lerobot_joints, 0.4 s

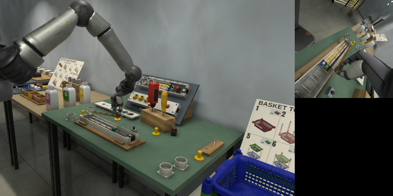R joints 139 19 -32 99 -136 59 37, 411 -327 115, -2 -10 -100, 25 96 -10, 4, tips 13 28 104, 13 53 105, 6 37 53, -8 36 47. Torso joints 763. Base. Camera -364 -844 433, 87 42 -26, 44 -89 5
{"j1.pos": 138.8, "j2.pos": 19.1, "j3.pos": -31.9, "j4.pos": 99.1, "j5.pos": -135.6, "j6.pos": 59.0, "j7.pos": 36.7, "grip.pos": 5, "thumb_x.pos": 13.2, "thumb_y.pos": 28.3, "thumb_z.pos": 104.4, "index_x.pos": 12.8, "index_y.pos": 52.5, "index_z.pos": 105.2, "middle_x.pos": 5.9, "middle_y.pos": 37.3, "middle_z.pos": 53.1, "ring_x.pos": -8.2, "ring_y.pos": 36.4, "ring_z.pos": 46.8, "t1.pos": 763.3, "forward.pos": 0.0, "left.pos": 0.0, "turn_left.pos": 0.0}

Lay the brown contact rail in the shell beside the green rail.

{"j1.pos": 137.1, "j2.pos": 19.2, "j3.pos": -31.0, "j4.pos": 98.3, "j5.pos": -136.0, "j6.pos": 58.6, "j7.pos": 36.0, "grip.pos": 0, "thumb_x.pos": 14.8, "thumb_y.pos": 40.4, "thumb_z.pos": 100.4, "index_x.pos": 14.8, "index_y.pos": 40.0, "index_z.pos": 101.1, "middle_x.pos": 5.9, "middle_y.pos": 36.8, "middle_z.pos": 53.4, "ring_x.pos": -8.2, "ring_y.pos": 36.5, "ring_z.pos": 46.9, "t1.pos": 763.3, "forward.pos": 0.0, "left.pos": -0.2, "turn_left.pos": 0.0}
